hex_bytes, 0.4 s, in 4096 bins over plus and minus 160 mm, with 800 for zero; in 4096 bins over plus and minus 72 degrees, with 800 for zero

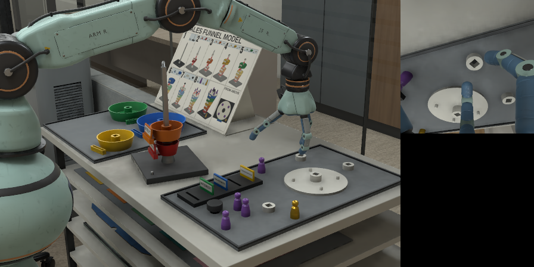R 234 561 1425, 0 100 0, 98 0 -19, 104, tips 0 -112 126, 30 17 147, -30 17 147. Base. Camera 1389, -1 34 94, 100 3 0

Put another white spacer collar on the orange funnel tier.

8017F9904800800800444800800800800800800800800800800800800
